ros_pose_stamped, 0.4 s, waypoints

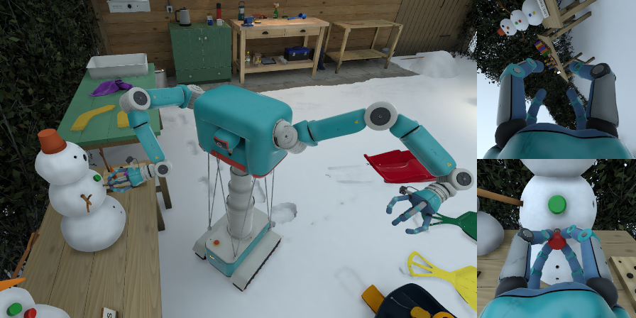R 561 -238 302, 82 -56 -14, -48 -52 -70, 20, tips 0 -15 122, 17 0 122, 0 18 122, -17 0 122. L 150 712 416, 82 -39 -42, -49 -11 -86, 56, tips 0 34 123, 34 0 123, 0 -35 123, -35 0 123. Base. Camera 835 623 1028, -62 -48 -62, -62 79 1
right_pose: {position: {x: 0.5614, y: -0.2384, z: 0.3022}, orientation: {x: -0.581, y: 0.484, z: -0.652, w: 0.064}}
right_gripper: {position: 0.0199}
right_thumb: {thumb_x: 0.0000, thumb_y: -0.0155, thumb_z: 0.1219}
right_index: {index_x: 0.0169, index_y: 0.0000, index_z: 0.1222}
right_middle: {middle_x: 0.0000, middle_y: 0.0178, middle_z: 0.1216}
right_ring: {ring_x: -0.0165, ring_y: 0.0000, ring_z: 0.1220}
left_pose: {position: {x: 0.1499, y: 0.7122, z: 0.4161}, orientation: {x: -0.555, y: 0.633, z: -0.497, w: 0.212}}
left_gripper: {position: 0.0557}
left_thumb: {thumb_x: 0.0000, thumb_y: 0.0343, thumb_z: 0.1230}
left_index: {index_x: 0.0343, index_y: 0.0000, index_z: 0.1232}
left_middle: {middle_x: 0.0000, middle_y: -0.0348, middle_z: 0.1233}
left_ring: {ring_x: -0.0345, ring_y: 0.0000, ring_z: 0.1229}
base: {forward: 0.0000, left: 0.0000, turn_left: 0.000}

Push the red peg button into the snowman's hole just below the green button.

right_pose: {position: {x: 0.5882, y: -0.2579, z: 0.2992}, orientation: {x: -0.579, y: 0.484, z: -0.653, w: 0.064}}
right_gripper: {position: 0.0051}
right_thumb: {thumb_x: 0.0000, thumb_y: 0.0124, thumb_z: 0.1012}
right_index: {index_x: -0.0217, index_y: 0.0000, index_z: 0.0891}
right_middle: {middle_x: 0.0000, middle_y: -0.0210, middle_z: 0.0889}
right_ring: {ring_x: 0.0216, ring_y: 0.0000, ring_z: 0.0890}
left_pose: {position: {x: 0.1510, y: 0.7116, z: 0.4164}, orientation: {x: -0.555, y: 0.633, z: -0.496, w: 0.211}}
left_gripper: {position: 0.0560}
left_thumb: {thumb_x: 0.0000, thumb_y: 0.0337, thumb_z: 0.1230}
left_index: {index_x: 0.0345, index_y: 0.0000, index_z: 0.1232}
left_middle: {middle_x: 0.0000, middle_y: -0.0350, middle_z: 0.1236}
left_ring: {ring_x: -0.0355, ring_y: 0.0000, ring_z: 0.1231}
